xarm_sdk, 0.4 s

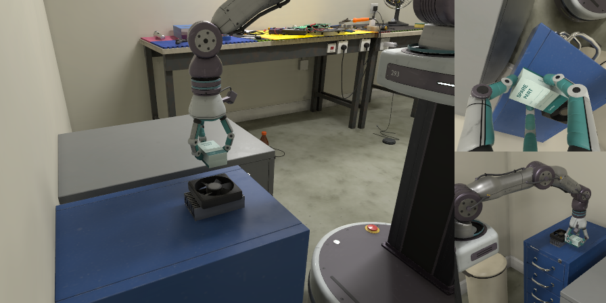R 534 -142 687, 0 0 -100, 0 100 0, 43, tips 0 -27 123, 25 14 123, -25 14 123. Camera 772 485 983, -37 -83 -41, -91 42 -2
arm.set_servo_cartesian([534.2, -142.1, 687.0, -179.9, 0.2, 179.8])
arm.set_gripper_position(307)
arm.move_thumb(0.0, -27.4, 122.6)
arm.move_index(24.9, 14.4, 122.7)
arm.move_middle(-24.7, 14.3, 122.7)

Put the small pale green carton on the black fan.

arm.set_servo_cartesian([558.2, -75.0, 714.2, -179.9, 0.0, 179.9])
arm.set_gripper_position(200)
arm.move_thumb(0.0, -20.9, 120.7)
arm.move_index(15.2, 8.6, 119.7)
arm.move_middle(-15.0, 8.4, 119.8)
